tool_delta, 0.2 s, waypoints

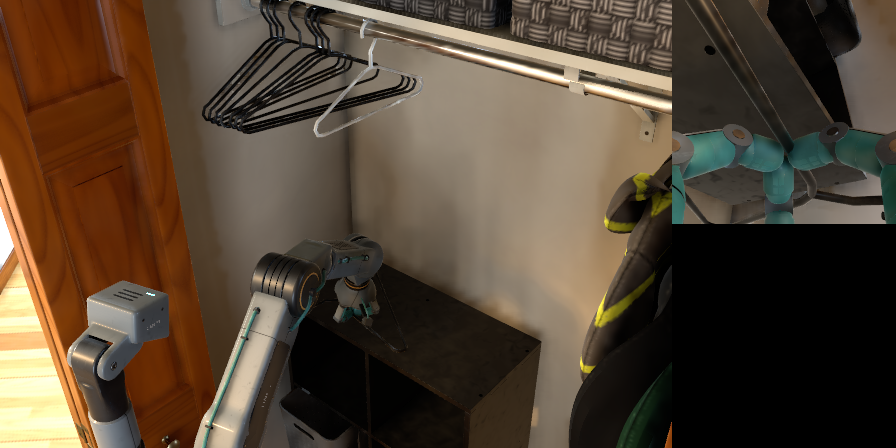R -19 1172 1422, -9 93 37, -96 -18 21, 2, tips 0 -9 130, 9 6 131, -7 0 131. Camera 2158, -3 54 84, 100 5 0

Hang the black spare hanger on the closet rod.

R480499474500500500498t500510493i484491487m516495485
